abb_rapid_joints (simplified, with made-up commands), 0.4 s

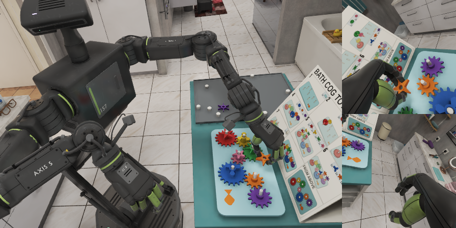R joints 99 72 -83 134 68 -86 68, 411 -268 181, -1 0 -100, 99 -13 -1, 45, tips 15 17 124, 24 76 125, 7 77 125, -10 40 66, -22 39 59. L joints 94 19 -101 70 70 -56 48, 644 51 94, -1 2 -100, -97 23 1, 18, tips 15 -30 123, 24 -63 125, 6 -62 124, -10 -43 56, -22 -42 50. Torso joints 400. Base. Camera 685 -500 738, -43 64 -64, 88 46 -12
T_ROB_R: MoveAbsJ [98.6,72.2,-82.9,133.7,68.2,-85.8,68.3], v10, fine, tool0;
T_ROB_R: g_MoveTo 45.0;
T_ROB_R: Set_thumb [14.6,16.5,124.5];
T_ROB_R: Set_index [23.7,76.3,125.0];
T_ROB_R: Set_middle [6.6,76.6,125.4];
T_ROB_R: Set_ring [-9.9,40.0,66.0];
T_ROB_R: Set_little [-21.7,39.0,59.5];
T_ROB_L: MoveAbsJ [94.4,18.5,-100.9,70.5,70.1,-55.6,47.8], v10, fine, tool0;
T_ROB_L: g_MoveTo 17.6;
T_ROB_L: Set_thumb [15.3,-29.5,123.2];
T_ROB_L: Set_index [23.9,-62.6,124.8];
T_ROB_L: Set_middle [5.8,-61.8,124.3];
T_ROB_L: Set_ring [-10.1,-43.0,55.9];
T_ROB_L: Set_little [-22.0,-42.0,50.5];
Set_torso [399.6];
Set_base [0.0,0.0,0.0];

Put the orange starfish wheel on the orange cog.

T_ROB_R: MoveAbsJ [98.5,72.2,-83.0,133.8,68.1,-85.8,68.5], v10, fine, tool0;
T_ROB_R: g_MoveTo 45.3;
T_ROB_R: Set_thumb [14.7,16.0,123.9];
T_ROB_R: Set_index [23.7,76.7,125.4];
T_ROB_R: Set_middle [6.6,77.4,125.4];
T_ROB_R: Set_ring [-10.0,40.0,65.9];
T_ROB_R: Set_little [-21.5,38.9,59.4];
T_ROB_L: MoveAbsJ [93.3,13.7,-101.2,64.8,71.9,-53.1,44.8], v100, fine, tool0;
T_ROB_L: g_MoveTo 3.1;
T_ROB_L: Set_thumb [16.4,-45.5,118.4];
T_ROB_L: Set_index [21.9,-53.2,121.9];
T_ROB_L: Set_middle [5.9,-54.5,121.4];
T_ROB_L: Set_ring [-10.2,-43.3,55.8];
T_ROB_L: Set_little [-21.6,-42.0,50.4];
Set_torso [400.7];
Set_base [0.0,0.1,0.0];
